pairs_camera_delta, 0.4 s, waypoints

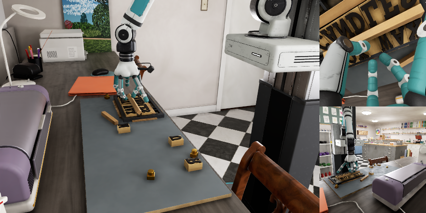R -133 -46 1068, -1 93 37, -89 16 -42, 25, tips 0 -21 147, 109 -36 133, 12 17 147, -12 17 146, -111 -36 131. Base. Camera 436, 1 -93 -37

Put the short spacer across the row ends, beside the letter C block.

position x=-61 y=+57 z=-90 rotation rx=+0.0 ry=-9.4 rz=-4.0 grip=+1 thumb thumb_x=+0 thumb_y=+0 thumb_z=+0 index index_x=+5 index_y=-1 index_z=-4 middle middle_x=+0 middle_y=+0 middle_z=+0 ring ring_x=+0 ring_y=+0 ring_z=+0 little little_x=-1 little_y=-1 little_z=-1
